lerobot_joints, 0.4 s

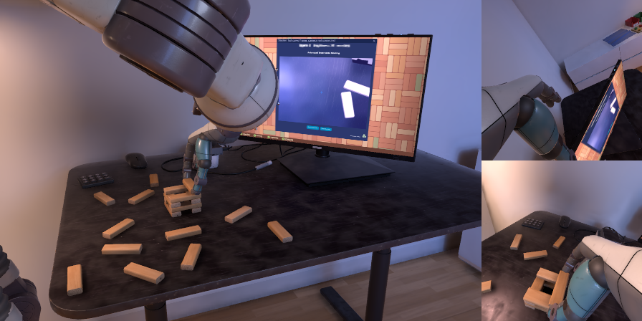R joints 61 46 -86 97 103 -53 -42, 482 -90 72, -33 3 -94, 12 99 -1, 46, tips 21 13 153, 21 103 154, 9 56 79. L joints 81 13 -38 83 32 -106 36, 814 33 599, 0 0 -100, -100 0 0, 119, tips 21 14 152, 30 -130 154, 6 -130 154. Torso joints 566. Camera 142 -918 424, 47 82 -32, 86 -50 -1
{"right_j1.pos": 61.0, "right_j2.pos": 46.2, "right_j3.pos": -85.5, "right_j4.pos": 96.9, "right_j5.pos": 102.5, "right_j6.pos": -52.6, "right_j7.pos": -42.1, "right_grip.pos": 39, "right_thumb_x.pos": 21.2, "right_thumb_y.pos": 12.7, "right_thumb_z.pos": 153.0, "right_index_x.pos": 20.8, "right_index_y.pos": 102.9, "right_index_z.pos": 154.4, "right_middle_x.pos": 8.7, "right_middle_y.pos": 55.8, "right_middle_z.pos": 79.0, "left_j1.pos": 81.0, "left_j2.pos": 12.8, "left_j3.pos": -38.0, "left_j4.pos": 83.4, "left_j5.pos": 32.1, "left_j6.pos": -105.8, "left_j7.pos": 36.4, "left_grip.pos": 100, "left_thumb_x.pos": 21.4, "left_thumb_y.pos": 13.5, "left_thumb_z.pos": 151.9, "left_index_x.pos": 29.9, "left_index_y.pos": -129.6, "left_index_z.pos": 153.6, "left_middle_x.pos": 5.8, "left_middle_y.pos": -130.1, "left_middle_z.pos": 154.5, "t1.pos": 566.4}

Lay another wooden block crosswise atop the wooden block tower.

{"right_j1.pos": 60.7, "right_j2.pos": 46.0, "right_j3.pos": -85.5, "right_j4.pos": 96.6, "right_j5.pos": 102.4, "right_j6.pos": -52.4, "right_j7.pos": -42.3, "right_grip.pos": 26, "right_thumb_x.pos": 21.7, "right_thumb_y.pos": 22.7, "right_thumb_z.pos": 153.0, "right_index_x.pos": 22.5, "right_index_y.pos": 93.5, "right_index_z.pos": 154.6, "right_middle_x.pos": 8.8, "right_middle_y.pos": 55.3, "right_middle_z.pos": 79.2, "left_j1.pos": 81.0, "left_j2.pos": 12.8, "left_j3.pos": -38.0, "left_j4.pos": 83.4, "left_j5.pos": 32.1, "left_j6.pos": -105.7, "left_j7.pos": 36.4, "left_grip.pos": 100, "left_thumb_x.pos": 21.3, "left_thumb_y.pos": 13.5, "left_thumb_z.pos": 151.9, "left_index_x.pos": 29.9, "left_index_y.pos": -129.6, "left_index_z.pos": 153.6, "left_middle_x.pos": 5.8, "left_middle_y.pos": -130.1, "left_middle_z.pos": 154.5, "t1.pos": 566.3}
